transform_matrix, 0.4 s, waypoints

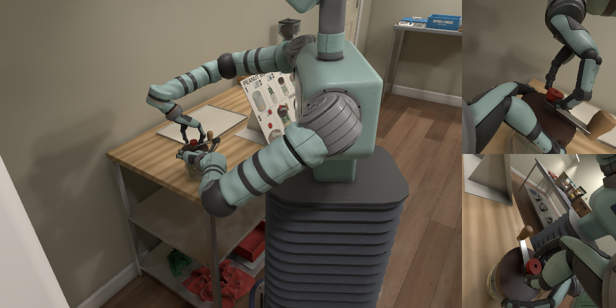R 427 -206 150, 0 0 -100, -100 2 0, 32, tips 13 17 104, 20 62 105, 6 62 105. L 426 -200 104, 0 -93 -37, -100 0 -1, 81, tips 13 17 100, 19 -92 102, 4 -92 105. Base. Camera 185 884 779, 8 -84 -53, -100 -7 -4
right matrix: -0.018 -1.000 0.005 0.427 -1.000 0.018 0.002 -0.206 -0.002 -0.004 -1.000 0.150; gripper: 0.032; thumb: 0.013 0.017 0.104; index: 0.020 0.062 0.105; middle: 0.006 0.062 0.105
left matrix: -0.008 -1.000 0.003 0.426 -0.372 0.000 -0.928 -0.200 0.928 -0.008 -0.372 0.104; gripper: 0.081; thumb: 0.013 0.017 0.100; index: 0.019 -0.092 0.102; middle: 0.004 -0.092 0.105
base: 0.000 0.000 0.000

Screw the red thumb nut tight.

right matrix: -0.019 -1.000 0.002 0.427 -1.000 0.019 -0.001 -0.206 0.001 -0.002 -1.000 0.150; gripper: 0.026; thumb: 0.013 0.022 0.104; index: 0.020 0.057 0.105; middle: 0.006 0.057 0.105
left matrix: -0.005 -1.000 0.000 0.426 -0.377 0.002 -0.926 -0.201 0.926 -0.005 -0.377 0.104; thumb: 0.012 0.011 0.101; index: 0.016 -0.079 0.105; middle: 0.004 -0.083 0.106
